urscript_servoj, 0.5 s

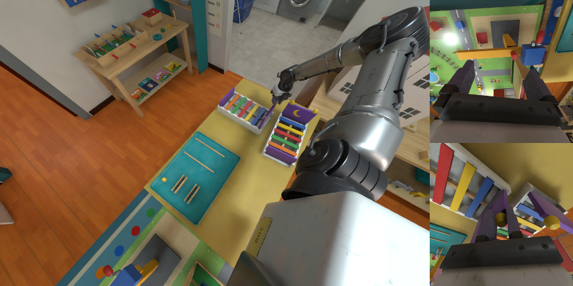R joints 17 103 -73 88 -65 37 20, 210 -722 162, 1 0 -100, -72 -70 -1, 22. L joints 11 78 -10 134 -99 94 29, 349 382 328, 8 -5 -100, -28 -96 2, 94. Torso joints 428. Base. Head -57 64. Camera 194 -52 796, 24 -36 -90, -84 -55 0
servoj([0.2966, 1.8056, -1.2707, 1.5298, -1.1287, 0.6534, 0.3456]) # right
rq_move(196) # right
servoj([0.2003, 1.3591, -0.1689, 2.3369, -1.7234, 1.6457, 0.5070]) # left
rq_move(0) # left
set_torso([0.428])
set_base([0.000, 0.000, 0.0000])
set_head([-0.9926, 1.1246])

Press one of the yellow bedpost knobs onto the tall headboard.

servoj([0.2893, 1.8063, -1.2652, 1.5343, -1.1463, 0.6506, 0.3633]) # right
rq_move(153) # right
servoj([0.2016, 1.3601, -0.1676, 2.3371, -1.7207, 1.6470, 0.5071]) # left
set_base([0.000, 0.000, -0.0003])
set_head([-0.9907, 1.1247])
